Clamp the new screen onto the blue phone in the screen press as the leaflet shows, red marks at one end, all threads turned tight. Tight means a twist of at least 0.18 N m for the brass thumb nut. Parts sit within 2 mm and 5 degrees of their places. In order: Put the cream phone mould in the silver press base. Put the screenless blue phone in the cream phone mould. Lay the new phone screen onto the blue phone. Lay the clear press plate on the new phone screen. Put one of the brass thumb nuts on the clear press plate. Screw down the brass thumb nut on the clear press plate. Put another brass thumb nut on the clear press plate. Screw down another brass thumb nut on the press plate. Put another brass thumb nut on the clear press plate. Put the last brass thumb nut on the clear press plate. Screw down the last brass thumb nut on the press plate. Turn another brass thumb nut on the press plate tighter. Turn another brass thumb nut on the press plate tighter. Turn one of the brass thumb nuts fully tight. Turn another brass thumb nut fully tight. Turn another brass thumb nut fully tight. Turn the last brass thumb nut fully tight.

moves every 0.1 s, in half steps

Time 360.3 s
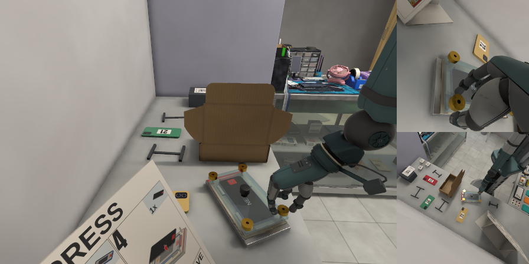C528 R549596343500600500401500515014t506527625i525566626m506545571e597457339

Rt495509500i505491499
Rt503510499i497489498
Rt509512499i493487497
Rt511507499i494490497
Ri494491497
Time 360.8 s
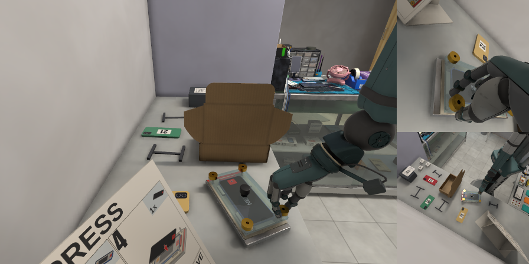C528 R549596343500600500401500515002t502535625i529558626m506545571e597457339

Ri494491496
Rt510507498i494491496
Rt511508498i494491496
Rt512508497i493490496
Rt512509497i493489496
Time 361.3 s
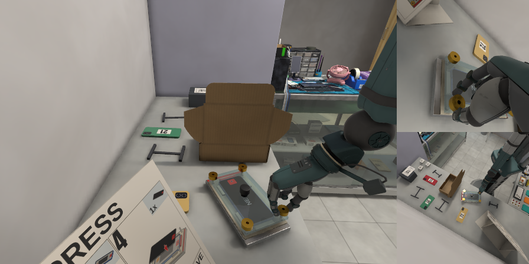C528 R549596343500600500401500515007t508531625i523562626m506545571e597458339

Rt511511496
Rt509512496i497488496
R502500501t504500500i498500500
Rt502497500i498502500
Rt501495500i499504500
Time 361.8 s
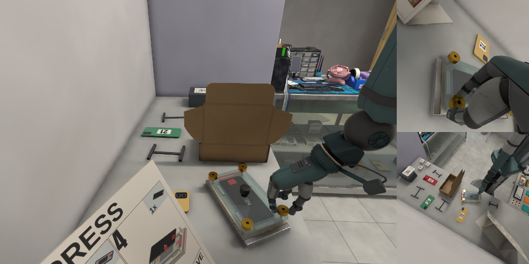C528 R549596343500600500401500515012t516528625i515565626m506545571e597458339

Rt498496499i502502499
Rt491499499i508500499
Rt486504500i514496500
Rt485507500i514493500
Rt491508500i508492499
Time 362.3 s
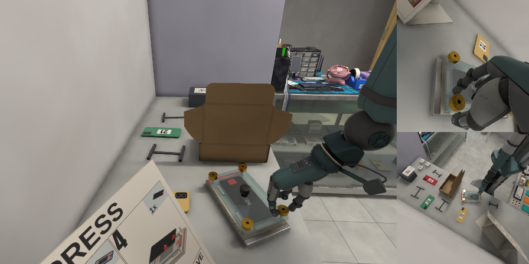C528 R549596343500600500401500515012t503528624i528564626m506545571e597458339

Rt500510500i500491499
Rt507512499i494489497
Rt510512499i493488497
Rt510507499i494491497
Rt510506499
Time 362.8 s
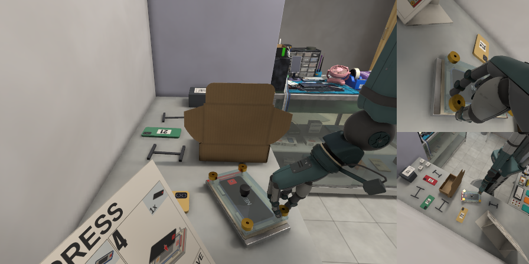C528 R549596343500600500401500515002t503535624i528559626m506545571e597458339

Rt510506498i494491496
Rt511507498i493491496
Rt512508497i493491496
Rt512509497i494490496
Rt512511497i495489496
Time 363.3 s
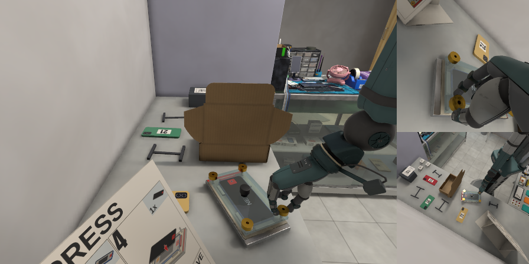C528 R549596343500600500401500515009t509530624i521563626m506545571e597458339

Ri496488496
Rt508512496
Rt503498500i498501500
Rt502495500i499504500
Rt499495500i500503500
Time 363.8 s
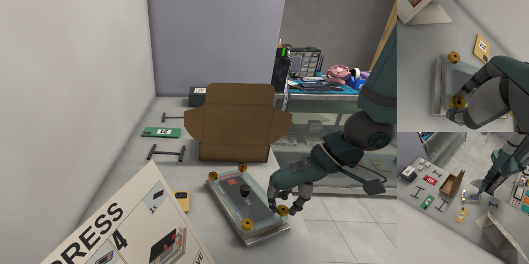C528 R549596343500600500401500515013t517527625i515566626m506545571e597458339

Rt494498500i506501500
Rt487502500i512498500
Rt484506500i514494500
Rt488508499i510492499
Rt497509500i503491499
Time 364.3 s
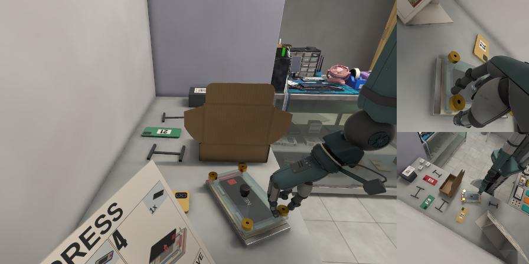C528 R549596343500600500401500515009t501529625i529562626m506545571e597458339

Rt506511499i497490498
Rt510512499i494488497
Rt510507499i494490497
Rt510507499i494491497
Ri494491496
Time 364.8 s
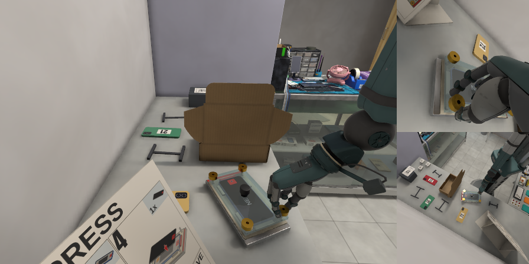C528 R549596343500600500401500515002t503534624i528559626m506545571e597458339

Rt511507498i494491496
Rt511508498i493491496
Rt512508497i493490496
Rt512510497i493489496
Rt511511496i495488496
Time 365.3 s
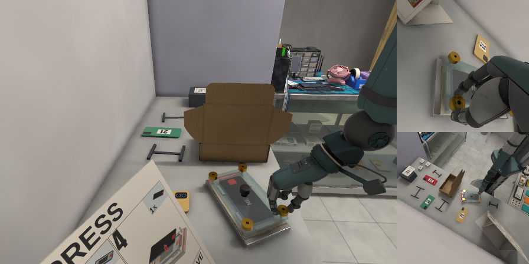C528 R549596343500600500401500515009t510530625i520563626m506545571e597458339

Rt510512496
Rt504500499i498500499
Rt502496500i499503500
Rt500495500i499504500
Rt496497500i503502500
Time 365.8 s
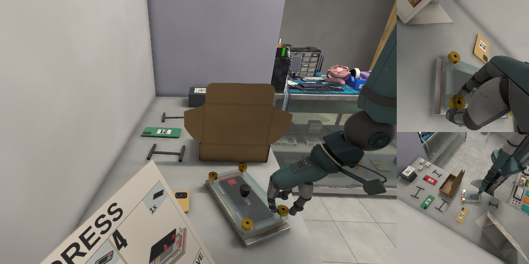C528 R549596343500600500401500515013t517527624i515566626m506545571e597458339

Rt490500500i510499500
Rt485505500i514495500
Rt486507500i513493500
Rt493509500i506492499
Rt502510499i499490498
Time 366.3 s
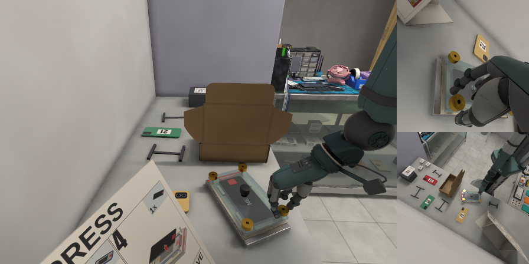C528 R549596343500600500401500515009t501530625i530562626m506545571e597458339

Rt508512499i494488497
Rt511508499i494490497
Ri494491497
Rt510507499
Rt510507498i494491496
